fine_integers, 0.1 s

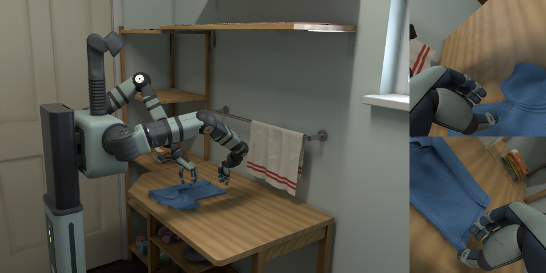R 581 -130 72, 0 -1 -100, 3 100 -1, 25, tips 13 20 105, 18 58 105, 4 58 105, -11 58 102. L 404 -94 92, 0 1 -100, -58 81 1, 25, tips 13 -20 105, 17 -58 106, 4 -58 105, -11 -59 102. Base. Camera -462 -1492 726, 55 80 -25, 83 -56 1
58062,-13029,7169,-535,-31401,160,2477,1285,2046,10481,1761,5780,10517,369,5787,10516,-1064,5850,10200,40437,-9390,9169,9605,-29898,-159,2513,1270,-2030,10476,1750,-5808,10568,351,-5798,10513,-1060,-5851,10188,0,0,0

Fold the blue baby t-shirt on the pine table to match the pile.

58051,-12459,6574,-479,-31405,153,2506,1278,2069,10480,1767,5862,10520,366,5868,10521,-1067,5843,10203,40463,-11326,8597,9628,-29902,-137,2513,1254,-2016,10473,1753,-5802,10569,348,-5833,10518,-1064,-5888,10193,-2,0,-1
